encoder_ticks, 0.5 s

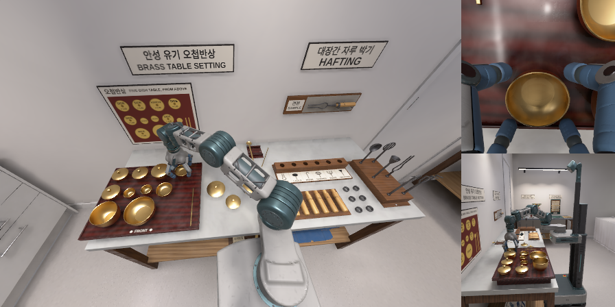R joints 7 -56 59 50 0 70 3, 571 377 98, 0 0 -100, 69 72 0, 91, tips 0 -55 157, 55 0 157, 0 55 157, -55 0 157. Torso joints 588. Base. Camera 20 156 781, 69 -7 -72, -9 -100 0
2126,1414,2725,2620,2046,2846,2080,91,0,-55,157,55,0,157,0,55,157,-55,0,157,588,0,0,2048

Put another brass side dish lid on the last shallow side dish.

2323,1238,2581,2796,2049,2814,2047,67,0,-42,157,43,0,157,0,43,157,-43,0,157,588,0,0,2048
